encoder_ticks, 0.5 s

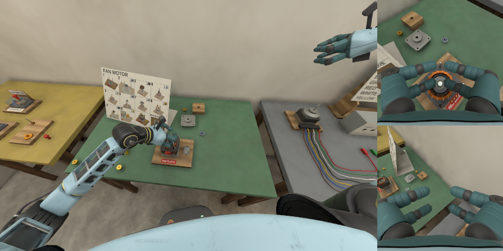R joints 78 84 -50 65 -59 80 -141, 521 -537 1238, 67 47 -57, 57 -82 0, 30, tips 19 -23 109, 19 23 109, -19 23 109, -19 -23 109. L joints 24 34 -43 118 -129 60 -100, 456 1 952, 35 -66 -67, -89 -46 0, 10, tips 19 13 109, 19 -13 109, -19 -14 109, -19 14 109. Torso joints 749. Base. Camera 126 -15 1442, 60 -10 -79, -17 -99 0
2932,3005,1482,2788,1372,2964,444,30,19,-23,109,19,23,109,-19,23,109,-19,-23,109,2316,2434,1556,3387,575,2729,907,10,19,13,109,19,-13,109,-19,-14,109,-19,14,109,749,0,0,2048

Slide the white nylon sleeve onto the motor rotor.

2933,3002,1483,2786,1370,2965,444,31,19,-23,109,19,23,109,-19,24,108,-19,-24,109,2288,2434,1536,3345,561,2672,873,11,19,13,109,19,-14,110,-19,-10,106,-19,9,107,749,0,0,2048
